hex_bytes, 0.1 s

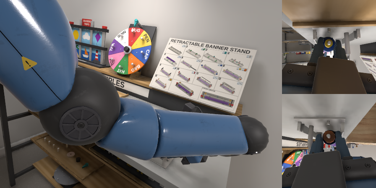R 117 297 408, -54 65 54, -56 21 -80, 30. L -172 299 606, 70 64 -32, 55 -21 81, 26. Base. Camera 1258, 5 32 95, 99 -15 0

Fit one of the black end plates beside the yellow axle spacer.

7A07EE79783081D7C18FC79A811793800800800BA3800800800
